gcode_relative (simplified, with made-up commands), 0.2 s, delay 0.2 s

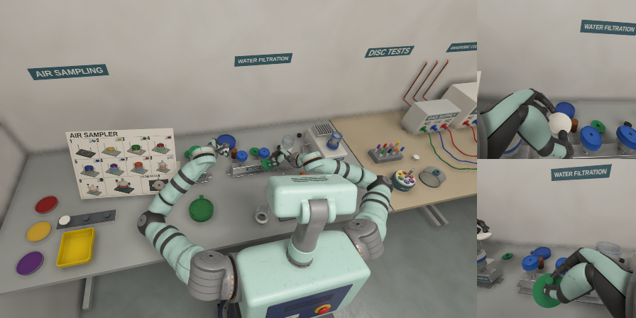R 516 -99 172, 15 70 -70, 98 -21 0, 4, tips 13 26 105, 14 48 105, 6 37 54. L 582 89 220, 22 -70 -68, -95 -31 0, 22, tips 13 -15 91, 14 -63 92, 5 -37 54. Base. Camera -136 251 996, 63 -20 -75, -24 -97 6

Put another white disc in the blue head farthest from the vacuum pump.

T1 G91 G1 X-0.1 Y-0.3 Z0.0 A0.0 B0.0 C0.0 S0.0
T2 G91 G1 X9.1 Y-15.1 Z-4.7 A0.2 B0.0 C-2.2 S7.1
